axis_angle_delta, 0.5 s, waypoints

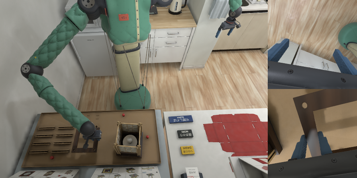R 722 -408 106, 0 0 -100, -23 -97 0, 28. L 149 848 316, 0 0 -100, 0 -100 0, 110. Base. Camera 1086 -187 1146, -56 11 -82, 24 97 -3

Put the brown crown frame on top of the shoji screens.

right position: 0.7 2.5 13.8; rotation: 0.23 0.11 -0.97 1.4; gripper: 0.0
base: 0.0 0.0 0.0
